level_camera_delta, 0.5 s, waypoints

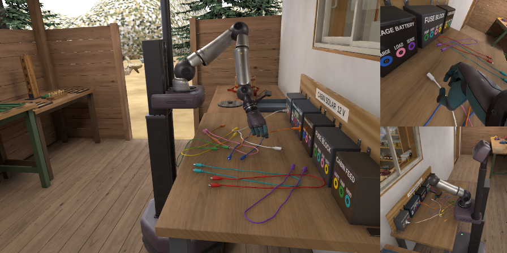R 331 458 1166, 34 94 -1, -4 0 -100, 8, tips 18 31 106, 18 64 108, 6 43 74, -10 40 66, -21 39 60. Base. Camera 1309, -2 32 95, 100 5 0

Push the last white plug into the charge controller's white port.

R525525487499564500500t499499500i500500500m500500500r500500500l500500500 B500500500
